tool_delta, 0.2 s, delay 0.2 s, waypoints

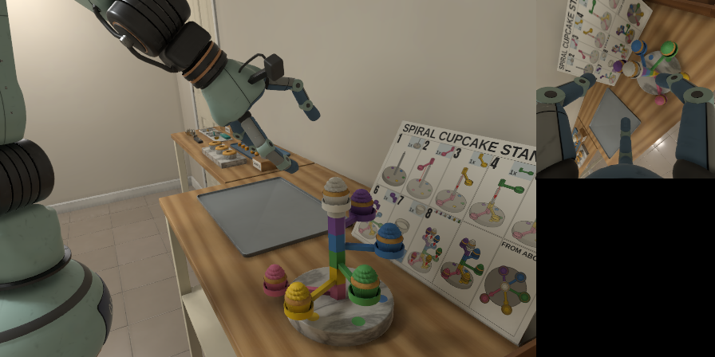R 19 143 562, 63 74 25, -69 68 -27, 94, tips 0 -55 147, 47 28 147, -48 28 147. Base. Camera 1344, -3 33 94, 100 8 0

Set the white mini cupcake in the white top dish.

R496505479499499500501t500500500i500500500m500500500 B500500500
